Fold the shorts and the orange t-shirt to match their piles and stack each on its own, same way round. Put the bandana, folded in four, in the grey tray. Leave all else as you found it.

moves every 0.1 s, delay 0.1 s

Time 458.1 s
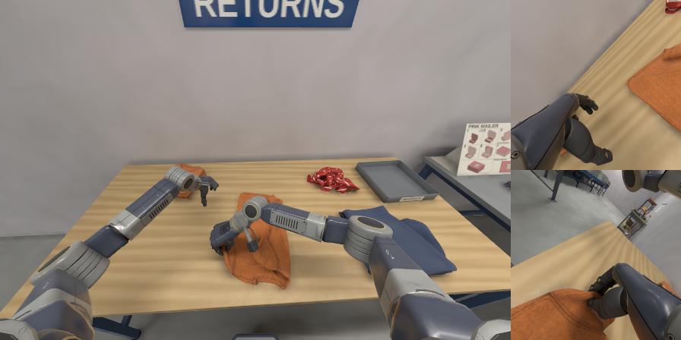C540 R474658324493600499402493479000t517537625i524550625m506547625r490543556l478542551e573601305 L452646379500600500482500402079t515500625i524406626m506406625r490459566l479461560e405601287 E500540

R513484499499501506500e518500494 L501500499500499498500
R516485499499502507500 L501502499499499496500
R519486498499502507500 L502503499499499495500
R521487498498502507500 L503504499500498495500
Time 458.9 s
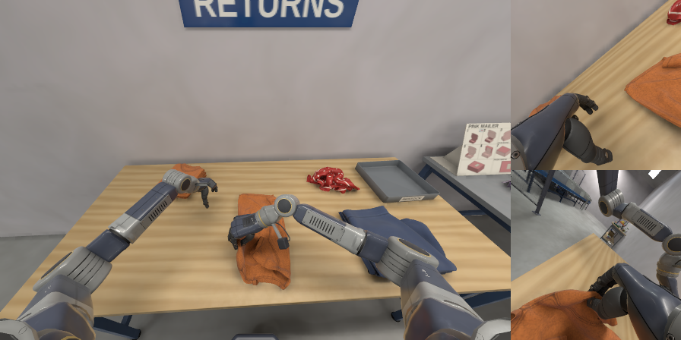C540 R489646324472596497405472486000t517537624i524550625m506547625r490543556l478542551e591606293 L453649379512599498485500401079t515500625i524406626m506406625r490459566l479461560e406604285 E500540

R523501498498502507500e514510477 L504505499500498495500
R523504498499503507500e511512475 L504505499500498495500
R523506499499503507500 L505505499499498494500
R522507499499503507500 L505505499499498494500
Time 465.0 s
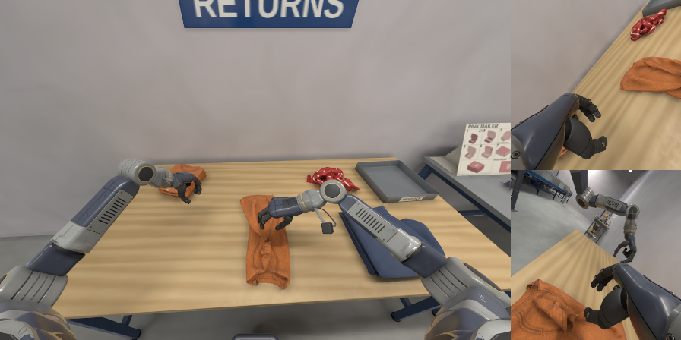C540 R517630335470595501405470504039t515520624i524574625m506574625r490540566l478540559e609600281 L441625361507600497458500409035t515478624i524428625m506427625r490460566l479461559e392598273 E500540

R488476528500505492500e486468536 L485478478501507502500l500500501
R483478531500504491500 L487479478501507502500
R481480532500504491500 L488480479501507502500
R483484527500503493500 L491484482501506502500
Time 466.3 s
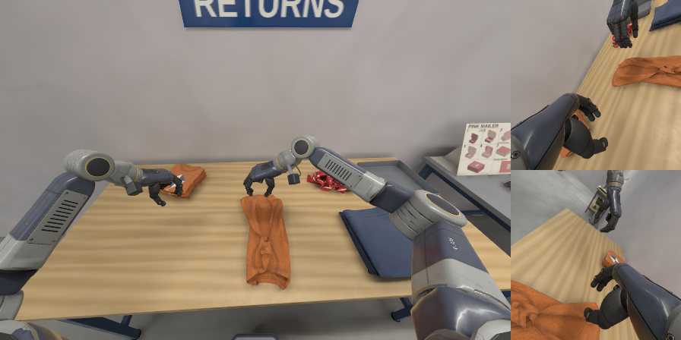C540 R507615356492600501401491514039t515520624i524574625m506574625r490540566l478540559e595579305 L432611347500600500442500418040t515480625i523426625m506426625r490460566l478461560e386593263 E500540

R501514499e499511501 L501514499e499512501
R501520499e499519501 L501520499e500519501
R500524499e499524500 L501525499e501523500
R500524499e498524500 L501524499e501523500
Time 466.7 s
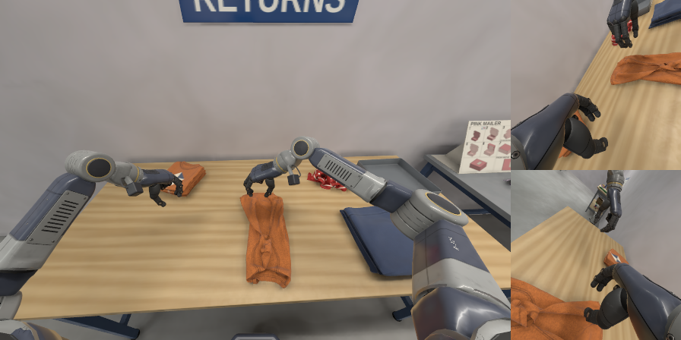C540 R507616357492600501401492514039t515520624i524574625m506574625r490540566l478540559e595578305 L432611347500600500442500418040t515480625i523426625m506426625r490460566l478461560e386592263 E500540

R501521499e499521500 L501520499e501521501
R501518499e499520501 L501518499e501519502
R501518498e499520501 L501519499e500519502
R500520498e499521501 L501520499e500520502
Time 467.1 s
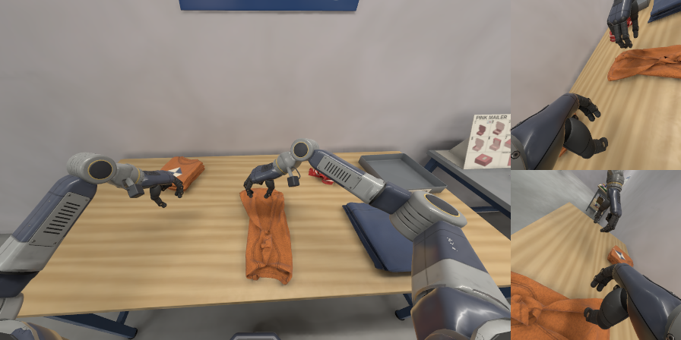C540 R507617357492600501401491514039t515520624i524574625m506574625r490540566l478540559e595579305 L432613347500600500442500418040t515480625i523426625m506426625r490460566l478461560e386593263 E500540

R501520499e499521501 L500520499e500521502
R501520499e499522501 L500520499e500522501
R501520499e499522501 L501520499e500521502
R500517499e499519501 L501516499e499519503
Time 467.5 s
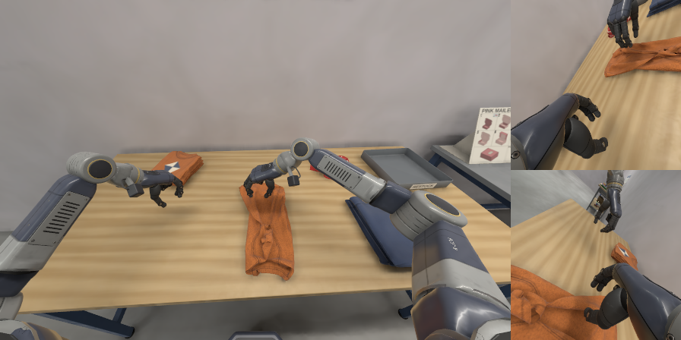C540 R507617356492600501401491514039t515520624i524574625m506574625r490540566l478540559e595579305 L432612347500600500442500418040t515480625i523426625m506426625r490460566l478461560e386593263 E500540

R500510499e499512502 L501509499e500512503
Re499504501
R501499499
hold
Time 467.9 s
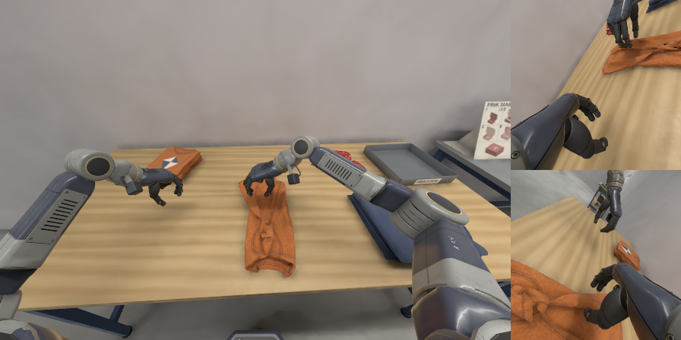C540 R506615356492600501401491514039t515520624i524574625m506574625r490540566l478540559e595578305 L432611347500600500442500418040t515480625i523426625m506426625r490460566l478461560e386592263 E500540

R501500499
hold
R499501501500501500500
R496502506500502500500
R491504513500503499500
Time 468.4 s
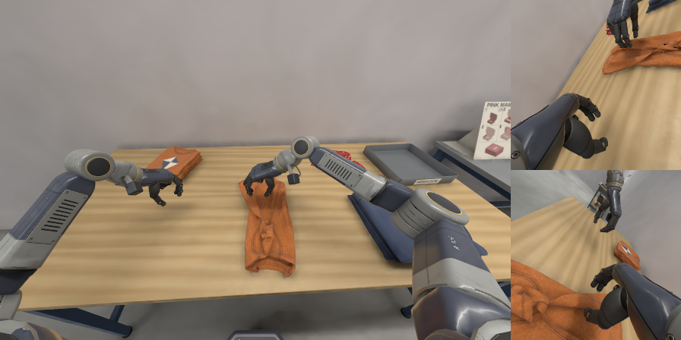C540 R506616357492600501401491515039t515520624i524574625m506574625r490540566l478540559e595578305 L432611347500600500442500418040t515480625i523426625m506426625r490460566l478461560e386592263 E500540

R487506520499505498500
R484507525499507498500
R483507526500508498500
R483507526501508499500
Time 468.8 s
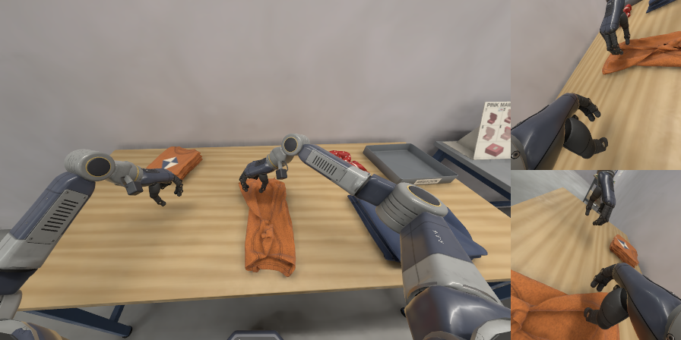C540 R501618365494600500403494522039t515520624i524574625m506574625r490540566l478540559e587577310 L432611347500600500442500418040t515480625i523426625m506426625r490460566l478461560e386592263 E500540

R484507526500507499500
R484507526500507498500e467493511
R483507527500508498500e465492509
R483507526500508498500
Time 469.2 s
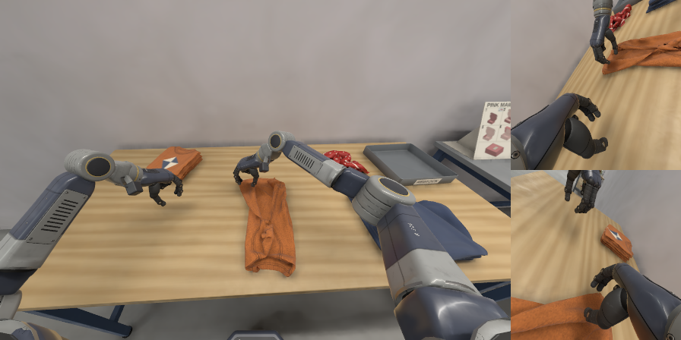C540 R494622377497600500405497532039t515520624i524574625m506574625r490540566l478540559e573575315 L432611347500600500442500418040t515480625i523426625m506426625r490460566l478461560e386592263 E500540

R483507526500507498500
R485506525501506499500
R489505519501505499500
R493503511501504499500
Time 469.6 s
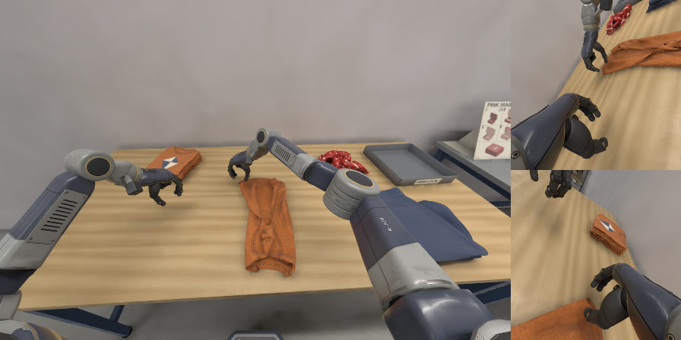C540 R486625389499600499409500542039t515520624i524574625m506574625r490540566l478540559e555573317 L432611347500600500442500418040t515480625i523426625m506426625r490460566l478461560e386592263 E500540

R497501504
hold
R502499499
hold
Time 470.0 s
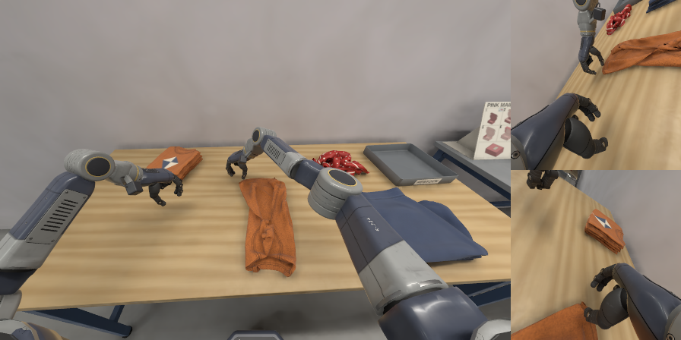C540 R484626393500600500411500546039t515520624i524574625m506574625r490540566l478540559e548572317 L432611347500600500442500418040t515480625i523426625m506426625r490460566l478461560e386592263 E500540

hold
hold
hold
R502499497
hold
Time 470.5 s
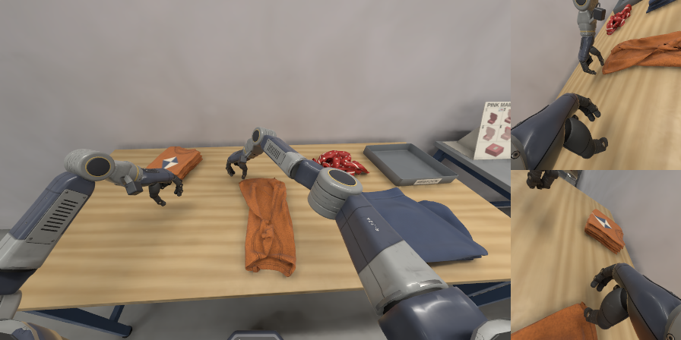C540 R484626393500600500411500546039t515520624i524574625m506574625r490540566l478540559e548572317 L432611347500600500442500418040t515480625i523426625m506426625r490460566l478461560e386592263 E500540

hold
R501499498
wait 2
R501501498500501500500
R502504497500502500500
R502509497500503500500
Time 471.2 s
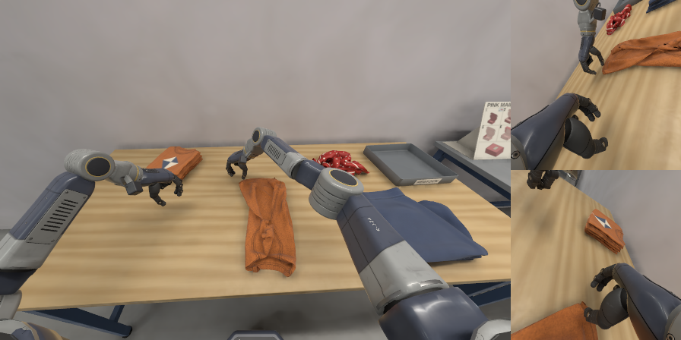C540 R484626392500600500411500546039t515520624i524574625m506574625r490540566l478540559e549572317 L432611347500600500442500418040t515480625i523426625m506426625r490460566l478461560e386592263 E500540

R503512497500504500500
R502514496500505500500
R502514497500505500500
R502511497500504501500
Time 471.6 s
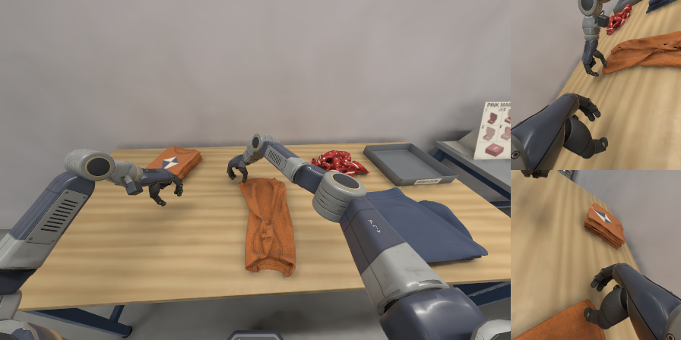C540 R485631392500600500414500551039t515520624i524574625m506574625r490540566l478540559e552575316 L432611347500600500442500418040t515480625i523426625m506426625r490460566l478461560e386592263 E500540

R502508497
R502504498500501500500
hold
hold
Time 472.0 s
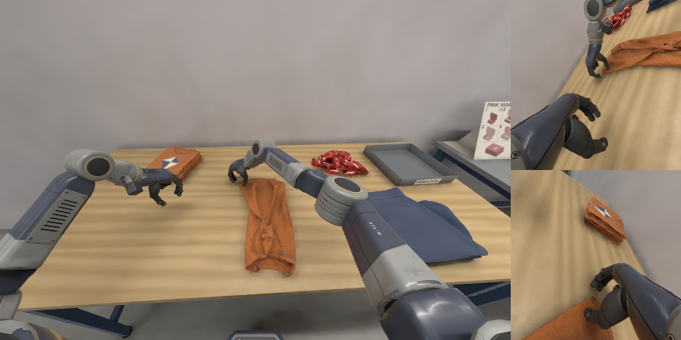C540 R485635391500600500416500554039t515520624i524574625m506574625r490540566l478540559e553578316 L432611347500600500442500418040t515480625i523426625m506426625r490460566l478461560e386592263 E500540

hold
R501499498
R501500498
hold
hold
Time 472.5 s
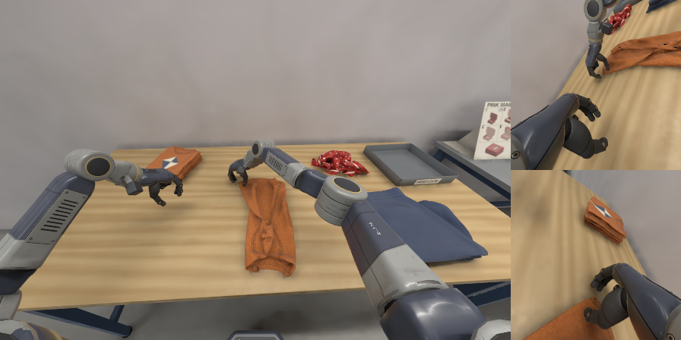C540 R485636391500600499416500555039t515520624i524574625m506574625r490540566l478540559e553578316 L432611347500600500442500418040t515480625i523426625m506426625r490460566l478461560e386592263 E500540

R501500498
hold
R501500499
R501500499
R501500498
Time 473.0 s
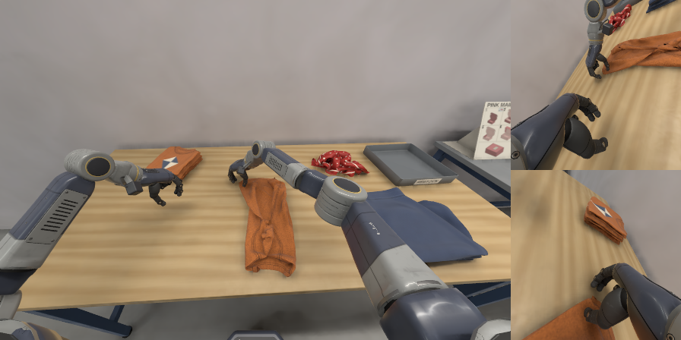C540 R485636391500600500416500555039t515520624i524574625m506574625r490540566l478540559e553578316 L432611347500600500442500418040t515480625i523426625m506426625r490460566l478461560e386592263 E500540

R501500498
hold
R501500498
hold
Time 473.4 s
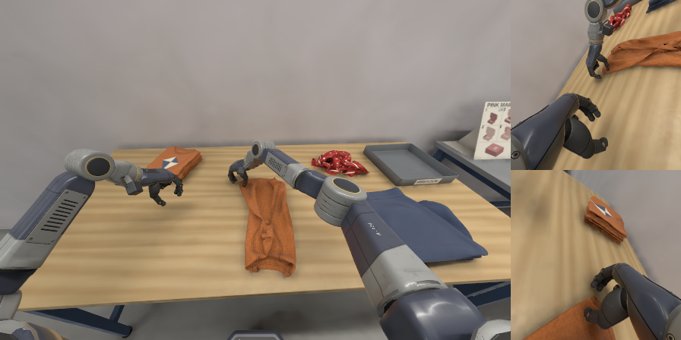C540 R485636391500600499416500555039t515520624i524574625m506574625r490540566l478540559e553578316 L432611347500600500442500418040t515480625i523426625m506426625r490460566l478461560e386592263 E500540

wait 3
R501500499
hold
R501501498
hold
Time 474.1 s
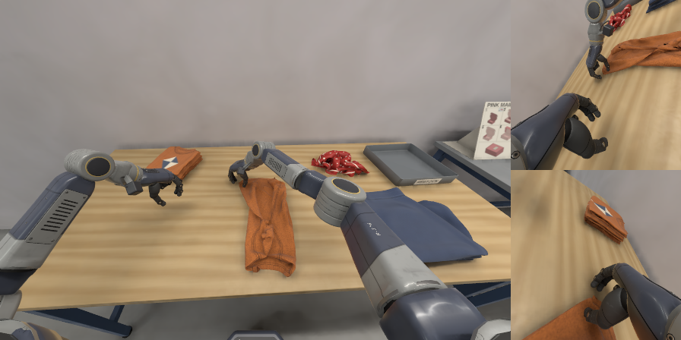C540 R485637391500600499416500555039t515520624i524574625m506574625r490540566l478540559e552578316 L432611347500600500442500418040t515480625i523426625m506426625r490460566l478461560e386592263 E500540

hold
hold
Rt500506500i500495500m500495500
R502499498
R503499497t500506500i500495500m500495500
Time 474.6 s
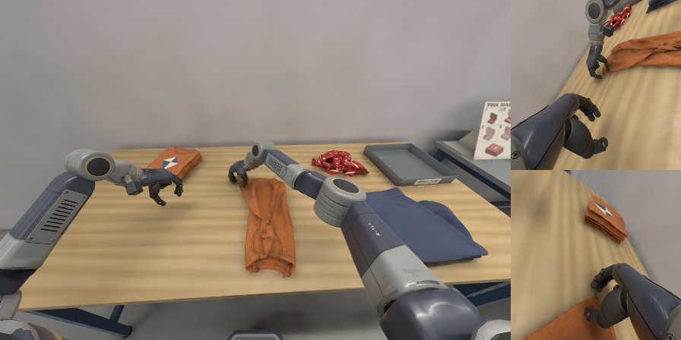C540 R485637391500600499416500555034t515522625i524571625m506571625r490540566l478540559e553578316 L432611347500600500442500418040t515480625i523426625m506426625r490460566l478461560e386592263 E500540

R503500497t500505500i500495500m500495500
R503500497t500504500i500495500m500495500
R503499497t500505500i500495500m500495500
R503500497t500505500i500495500m500495500
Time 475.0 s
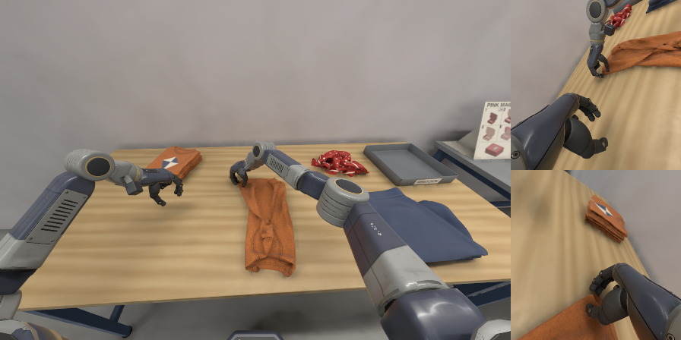C540 R486637390500600499416500555022t515528625i524565625m506565625r490540566l478540559e554579316 L432611347500600500442500418040t515480625i523426625m506426625r490460566l478461560e386592263 E500540

R503501497t500505500i500495500m500495500
R504501498t500505500i500495500m500494500
R504501498t500505500i500495500m500494500
R503501497t500506500i500495500m500494500
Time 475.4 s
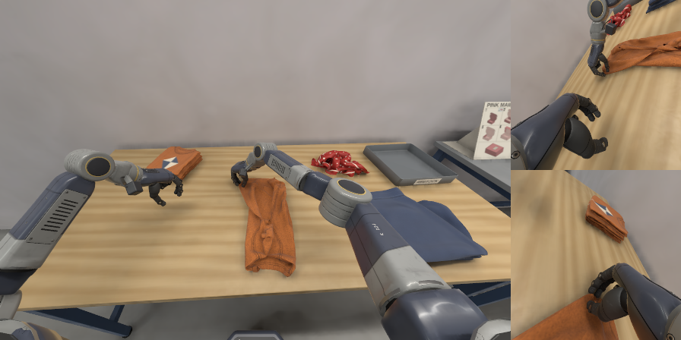C540 R487637390500600500416500555010t515533625i524558626m506558626r490540566l478540559e556579316 L432611347500600500442500418040t515480625i523426625m506426625r490460566l478461560e386592264 E500540

R503502497t500506500i500494500m500494500
R503502497t500506500i500494500m500494500
R503502497t500507499i499494499m500494499
R503502498t500508499i499494498m500493499
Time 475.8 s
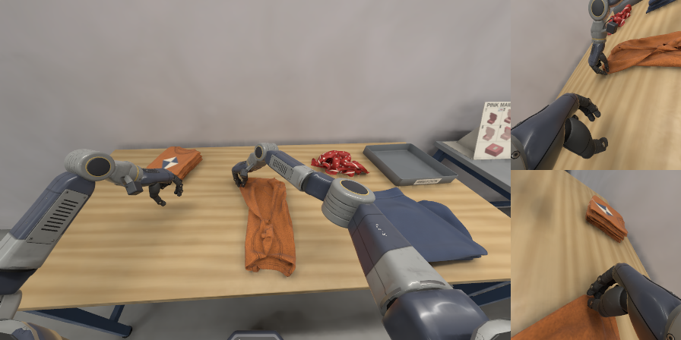C540 R488637390500600500416500555000t515538625i525552626m507553627r490540566l478540559e558579316 L432611347500600500442500418040t515480625i523426625m506426625r490460566l478461560e386592264 E500540

Rt500508498i499496499m499495498
Rt502524491i496489496m498487493r500500498l501500499
Rt504538480i494481491m497480487r500500497l501500497
Rt506544474i493478489m498477485r500500497
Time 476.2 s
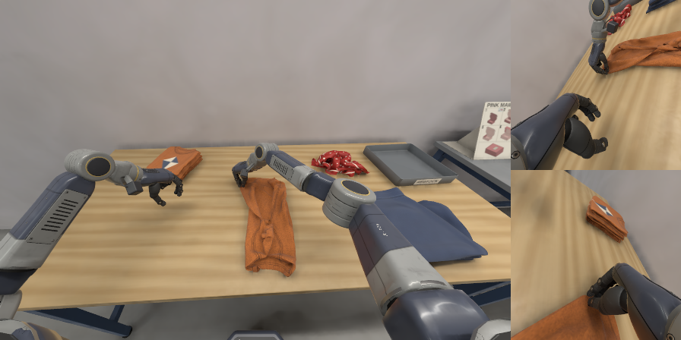C540 R488637389500600500416500554000t514539626i523551626m505552627r490540565l479540559e558579316 L432611347500600500442500418040t515480625i523426625m506426625r490460566l478461560e386592264 E500540

Rm498477485r500500497l501500497
R502502498r500500497
Rr500500497l500500498
Rr500500497l500500498
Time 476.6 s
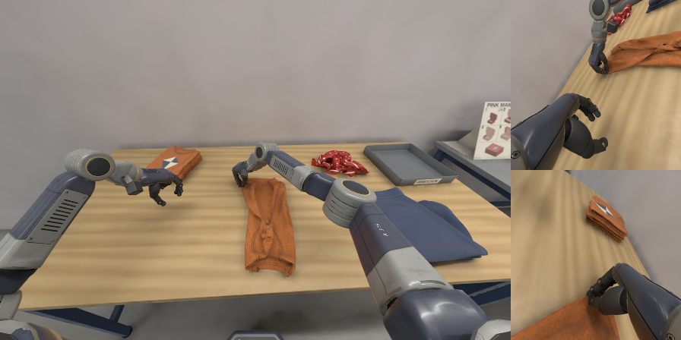C540 R488637389500600500416500555000t515541625i524549625m507552627r490540561l479540555e558579316 L432611347500600500442500418040t515480625i523426625m506426625r490460566l478461560e386592264 E500540

R502501498500500501500l500500498
R502497499502500503500r500501497l500501498
R503492500503499505500l500501498
R504486501505498508500
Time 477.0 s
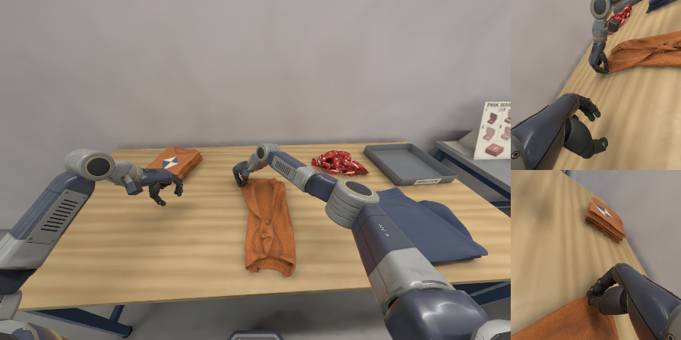C540 R488636389497600502416497554000t515541625i524549625m507552627r490540558l479540552e560580316 L432611347500600500442500418040t515480625i523426625m506426625r490460566l478461560e386592263 E500540

R506483501506498510500r500501499l500501499
R507483502506498510500
R507486502506498510500r499501499
R507490501506498511500r499501499
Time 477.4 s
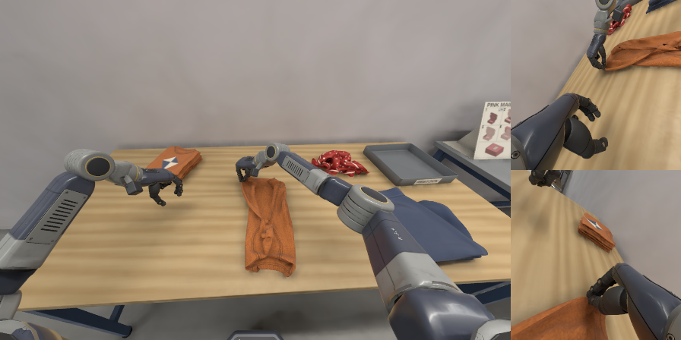C540 R490630391483598510416481551000t515542625i524549625m506552627r490541557l478541551e568583314 L432611347500600500442500418040t515480625i523426625m506426625r490460566l478461560e386592263 E500540

R508493501506498511500m497477485r499502499
R510494501506498510500
R512495501506497510500r500501500
R513495501506497511500
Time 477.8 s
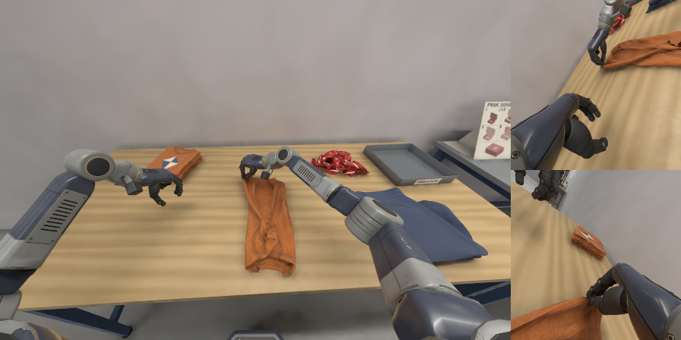C540 R493627392468593518419463545000t515542625i524549625m506552627r489543556l478542551e574590310 L432611347500600500442500418040t515480625i523426625m506426625r490460566l478461560e386592263 E500540

R514496501506498511500
R514497501506498511500e504515490
R515499501505498511500
R515501501505498511500
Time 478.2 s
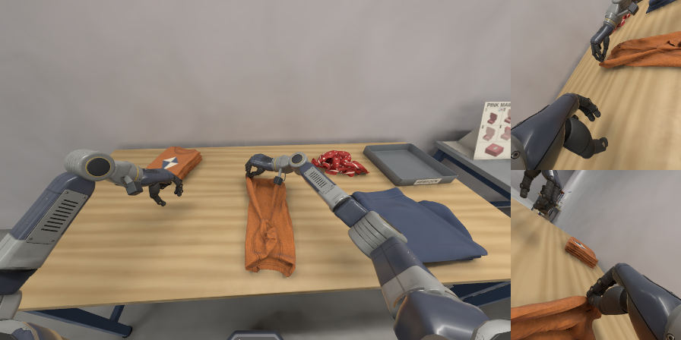C540 R498625394453585524425447539000t515542625i524549625m506551627r490543556l478542551e578598305 L432611347500600500442500418040t515480625i523426625m506426625r490460566l478461560e386592263 E500540

R515503501505498511500
R515505501505498511500
R515508501506498511500
R516510501506499511500
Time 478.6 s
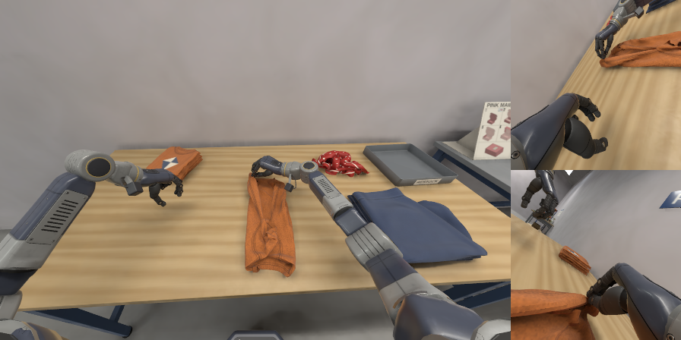C540 R504627395439573529434432532000t515542625i524549625m506551627r490543556l478542551e576605301 L432611347500600500442500418040t515480625i523426625m506426625r490460566l478461560e386592263 E500540

R515510500504499510500
R512508500503499507500
R508506500503499505500
hold
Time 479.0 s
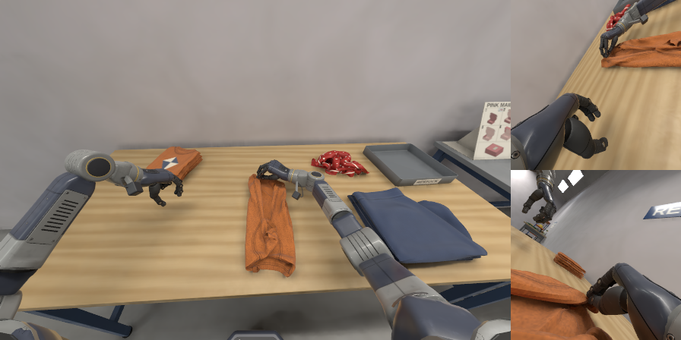C540 R509631396429563532443422526000t515542624i524549625m506551627r490543556l478542551e573608300 L432611347500600500442500418040t515480625i523426625m506426625r490460566l478461560e386592263 E500540

hold
hold
hold
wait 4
R503502498
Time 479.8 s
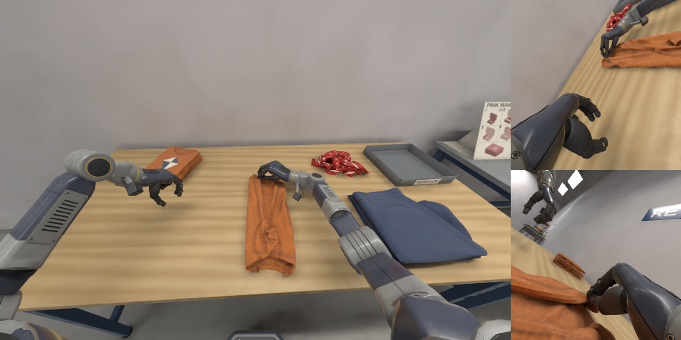C540 R509631396428562533444421526000t515543624i525549625m506551627r490543556l478542551e572608301 L432611347500600500442500418040t515480625i523426625m506426625r490460566l478461560e386592263 E500540

R504504498
R503503499
hold
hold
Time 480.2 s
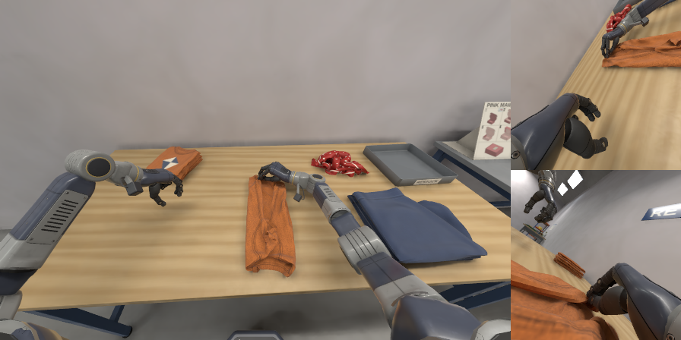C540 R510632396428562533444421526000t515543624i525549625m506551627r490543556l478542551e571607301 L432611347500600500442500418040t515480625i524426625m506426625r490460566l478461560e386592263 E500540

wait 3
Rt505540477i493480490
Rt503527486i496489495m498487491r500499502l500499501
Rt501504496i499504499m500502496r500498505l501498505
Rt499489500i500512501m499511499r500498505l500499505
Rt498486500i499515500m497511499r500499504l500499504
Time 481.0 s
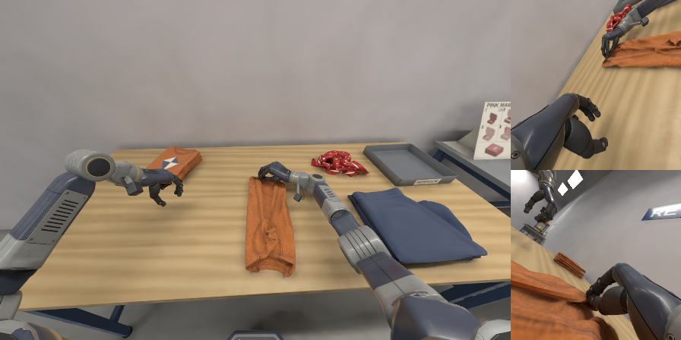C540 R510632396428562533444421526000t517543624i526552626m509553626r490542558l478540553e571607301 L432611347500600500442500418040t515480625i523426625m506426625r490460566l478461560e386592263 E500540

Rt499486501i498511499m498510500
Rt500494500i499504499m499504500r500500502l501500502
Rt500499501m500500501r500500502
Rr500500502l501500502
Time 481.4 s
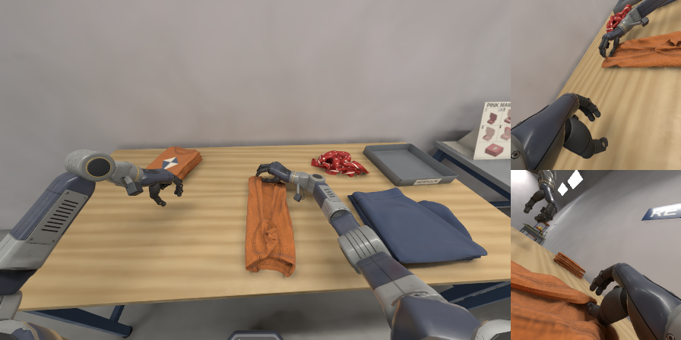C540 R510632396428562533444421526021t515529624i523565625m506565625r490541563l478539557e571607301 L432611347500600500442500418040t515480625i523426625m506426625r490460566l478461560e386592263 E500540

Rt500501500i500499500r500500502
hold
hold
Rr500499501
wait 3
R504493497499501499500t500494500i500506500m500506499
R508486495499501497500t500490500i500510500m500510499
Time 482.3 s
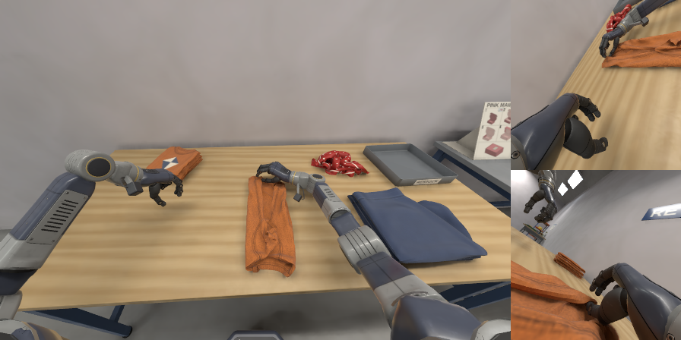C540 R510632396428562533444421526019t515530624i523564625m506564626r490540566l479539559e571607301 L432611347500600500442500418040t515480625i523426625m506426625r490460566l478461560e386592263 E500540

R513479493498502495500
R516476491496504493500e529501488
R518476490494506491500e532497488
R518478489493507490500e531492490
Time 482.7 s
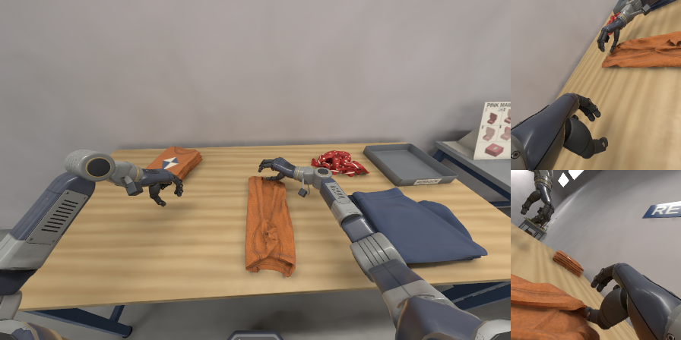C540 R515625394435568533439427531038t515520624i523573625m506573625r490540566l479539559e581609297 L432611347500600500442500418040t515480625i523426625m506426625r490460566l478461560e386592263 E500540

R517479489493508490500e531487492
R518481488493508490500
R518483487493508489500
R519484487493508489500
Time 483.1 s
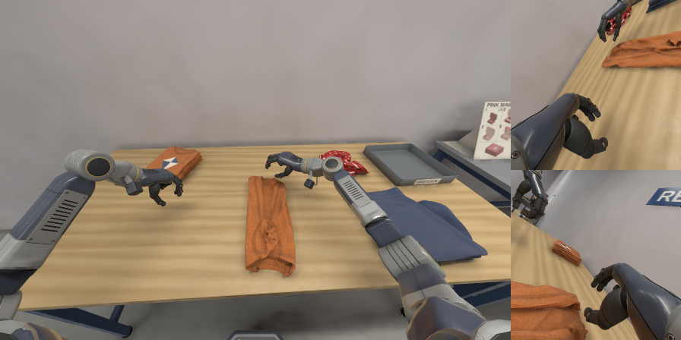C540 R523616389450581532433441545039t515520624i523574625m506574625r490540566l479539559e595604292 L432611347500600500442500418040t515480625i523426625m506426625r490460566l478461560e385592263 E500540

R519485487492508490500
R520486487492508490500
R521488486491508491500e520470498
R521488485491509491500
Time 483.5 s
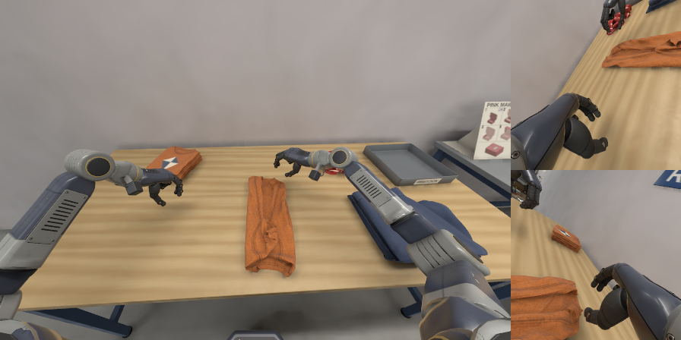C540 R532611384468591527431458559039t515520624i523574625m506574625r490540566l479539559e606593291 L432611347500600500442500418040t515480625i523426625m506426625r490460566l478461560e385592263 E500540

R522488485491509492500
R523489485490509492500
R524490485490509492500
R522491485491508492500
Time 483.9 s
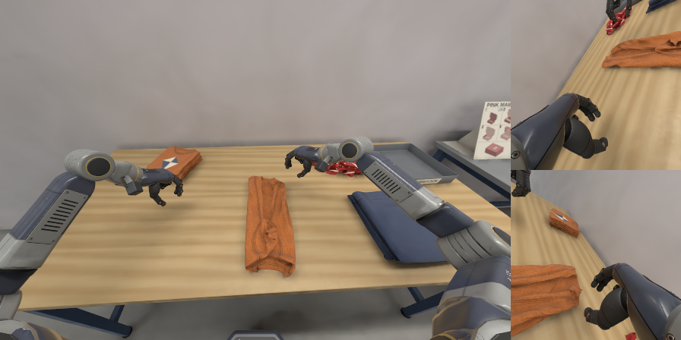C540 R543606377483597518436475573039t515520624i523574625m506574625r490540566l479539559e613581289 L432611347500600500442500418040t515480625i523426625m506426625r490460566l478461560e385592264 E500540

R519493487493507493500
R514495490495505495500e504483499
R507498494497502497500
R502499498
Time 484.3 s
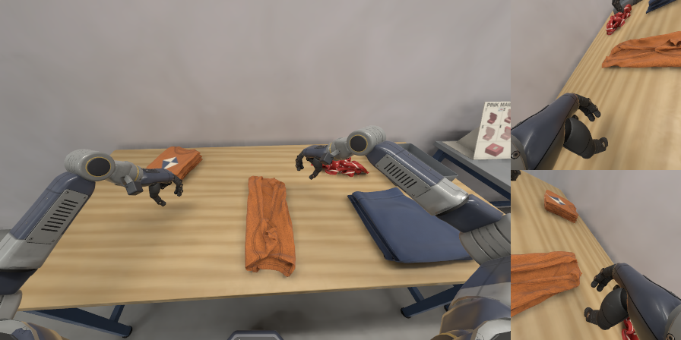C540 R551603372494599508443490581039t515520624i523574625m506574625r490540566l479539559e616573287 L432611347500600500442500418040t515480625i523426625m506426625r490460566l478461560e385592264 E500540

hold
R500499499
R499499498t500503500i500497500m500497500
R494500494500501500500t501510499m500496500r500500499
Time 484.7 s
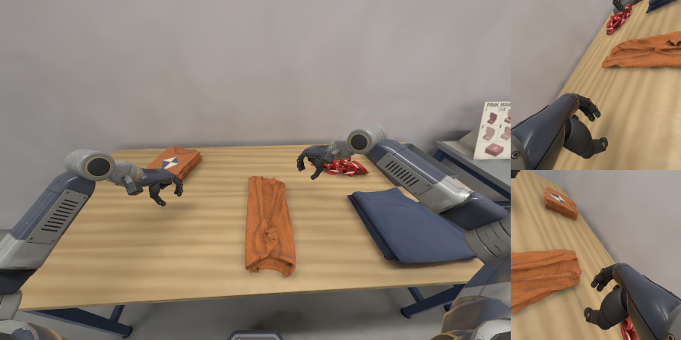C540 R552603371495600507443491582039t515520624i523574625m506574625r490540566l479539559e616572287 L432611347500600500442500418040t515480625i523426625m506426625r490460566l478461560e385592263 E500540

R487501489499502500500t500502500i500498500m500498500r500501500
R480502484499504499500t501510498i500496499m500495499r500500499
R474503480498504499500t499497501i500500501m500501501r500500501
R472504478498504499500i500501501m500501501e496492507
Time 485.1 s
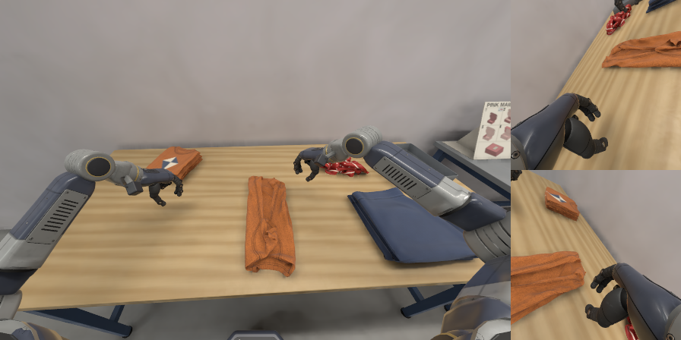C540 R547604367496600506445493583029t516526624i523570625m506570625r490540566l479539559e616571287 L432611347500600500442500418040t515480625i523426625m506426625r490460566l478461560e385592263 E500540

R472506477498505499500
R472506477498505499500
R473506477498504499500t500499500
R474507477498504499500
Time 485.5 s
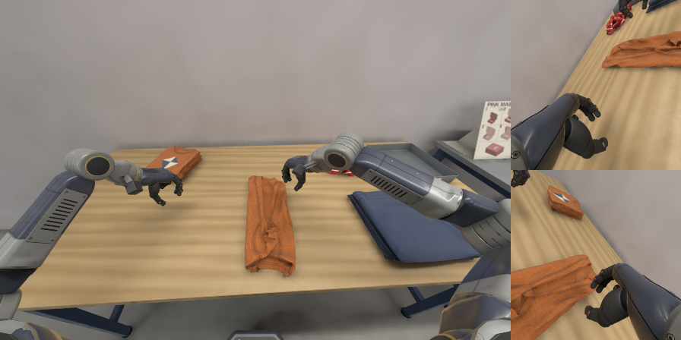C540 R534606358498600503451496587033t515523625i523571626m506570626r490540566l479539559e614568291 L432610347500600500442500418040t515480625i523426625m506426625r490460566l478461560e385592264 E500540

R475508477498505499500
R475509476498505499500e485497515
R475509475499505499500e485497515
R474510473499505500500e482500516
